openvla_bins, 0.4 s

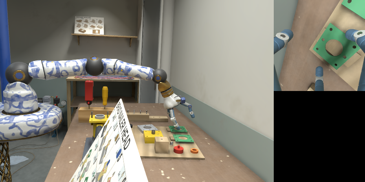R 222 150 1116, 45 88 16, -89 45 7, 105, tips 0 -61 147, 52 30 147, -52 30 147. Base. Camera 400, 3 -98 -18

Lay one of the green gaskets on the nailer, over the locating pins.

131 143 126 128 130 131 188 128 128 128 128 128 128 128 128 128 128 128 128
